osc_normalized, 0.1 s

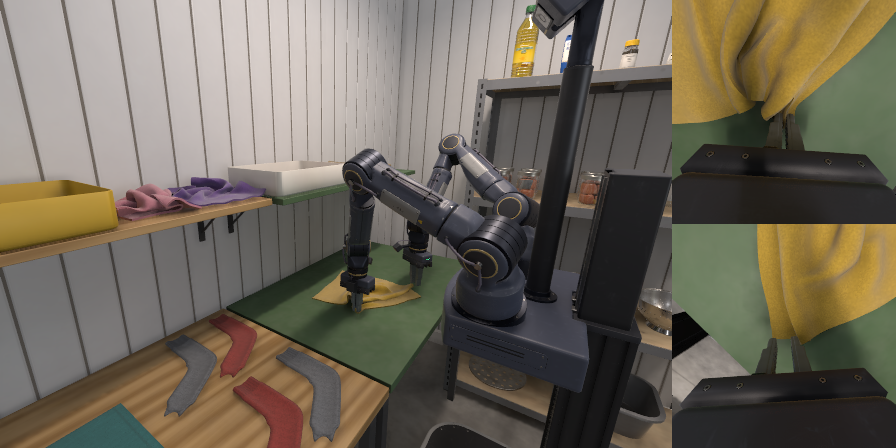R 353 -166 63, -1 0 -100, 88 -48 0, 19. L 471 56 16, 0 -1 -100, -100 0 0, 5. Base. Camera -37 904 585, 56 -79 -27, -82 -58 1

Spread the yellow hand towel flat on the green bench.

[-0.002, -0.001, -0.073, 0.000, 0.000, 0.000, 0.65, 0.000, 0.000, 0.000, 0.000, 0.000, 0.000, 1.00, 0.000, 0.000, 0.000]
